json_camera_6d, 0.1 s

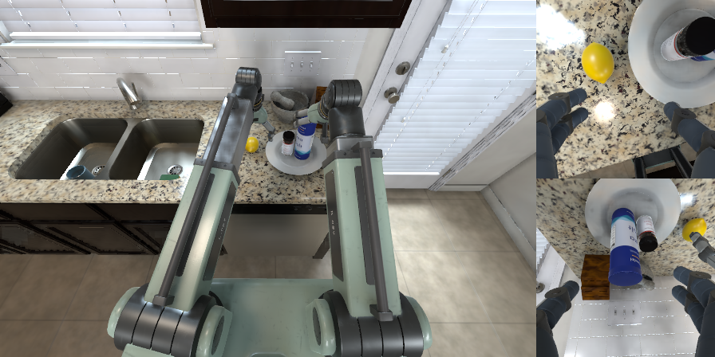R 150 -182 695, -2 -4 100, -100 2 -2, 104, tips 0 -61 146, 12 60 147, -12 60 146. L -39 -167 825, 6 45 89, 93 30 -21, 84, tips 0 51 146, 12 -50 147, -12 -50 146. Camera 727, 0 -58 -81
{"right": {"position": [0.150, -0.182, 0.695], "rotation": [0.018, 0.999, 0.041, -1.000, 0.019, -0.020], "gripper": 0.104, "thumb": [0.000, -0.061, 0.146], "index": [0.012, 0.060, 0.147], "middle": [-0.012, 0.060, 0.146]}, "left": {"position": [-0.039, -0.167, 0.825], "rotation": [0.362, -0.843, 0.398, 0.930, 0.299, -0.214], "gripper": 0.084, "thumb": [0.000, 0.051, 0.146], "index": [0.012, -0.050, 0.147], "middle": [-0.012, -0.050, 0.146]}}

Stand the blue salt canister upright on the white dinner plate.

{"done": true}
